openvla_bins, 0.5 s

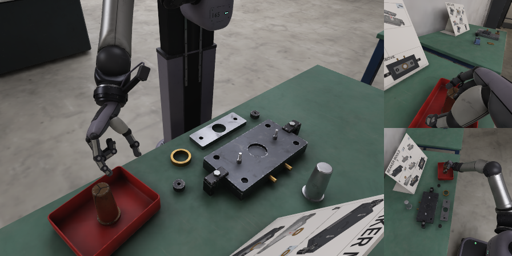R -132 62 520, 49 86 14, -67 47 -58, 35, tips 12 6 104, 12 72 105, 6 37 62, -8 34 55. Base. Camera 515, 1 -77 -64

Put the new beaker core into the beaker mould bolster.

220 122 137 126 111 111 112 128 128 128 128 128 128 128 128 128 128 128 128 128 128 128
